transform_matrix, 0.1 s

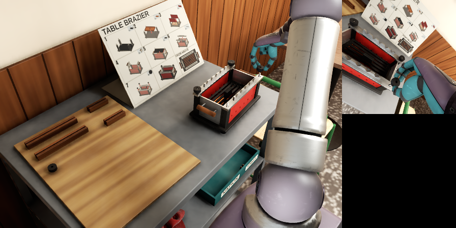R 406 -488 152, 0 0 -100, 100 10 0, 18, tips 14 29 124, 23 63 125, 6 61 125, -10 43 56, -22 42 51. Base. Camera -30 397 738, 53 -54 -65, -71 -70 0
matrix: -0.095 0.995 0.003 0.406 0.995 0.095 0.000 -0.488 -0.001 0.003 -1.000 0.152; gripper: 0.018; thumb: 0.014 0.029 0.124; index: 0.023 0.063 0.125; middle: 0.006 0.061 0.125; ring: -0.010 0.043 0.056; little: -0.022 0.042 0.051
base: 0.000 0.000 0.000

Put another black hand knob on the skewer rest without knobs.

matrix: -0.095 0.995 -0.004 0.405 0.995 0.095 -0.005 -0.488 -0.005 -0.005 -1.000 0.151; gripper: 0.003; thumb: 0.016 0.042 0.120; index: 0.022 0.056 0.122; middle: 0.006 0.056 0.123; little: -0.021 0.042 0.051
